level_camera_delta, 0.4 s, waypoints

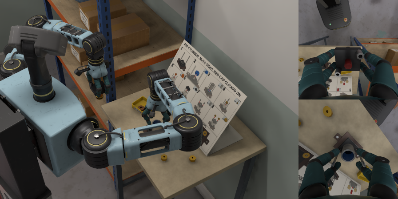R 39 1161 1085, 0 100 0, -97 0 26, 38, tips 19 -27 131, 19 27 131, -19 27 131, -19 -27 130. L -197 1060 1169, -1 100 -1, -50 0 87, 52, tips 19 33 131, 19 -35 131, -19 -34 131, -19 34 131. Base. Camera 1255, 0 69 72, 100 -1 0

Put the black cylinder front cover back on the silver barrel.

R510430490502483500490t500503500i500495499m500495499r500504500 L590500470501501500485t500484497i500525494m500525493r500476494 B500500500
